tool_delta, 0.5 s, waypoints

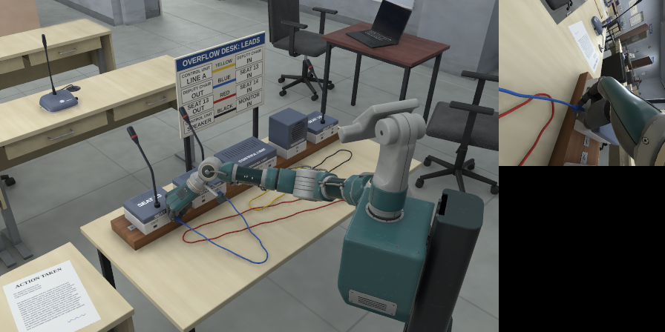R -245 1061 1305, -25 93 27, -78 -3 -62, 1, tips 15 34 124, 17 56 125, 6 45 63, -11 43 56, -22 42 51. Base. Camera 1128, 0 55 84, 100 0 0

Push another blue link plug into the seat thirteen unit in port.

R494498502500499501499t507542476i508461473m500500500r500500500l501499501 B500500499
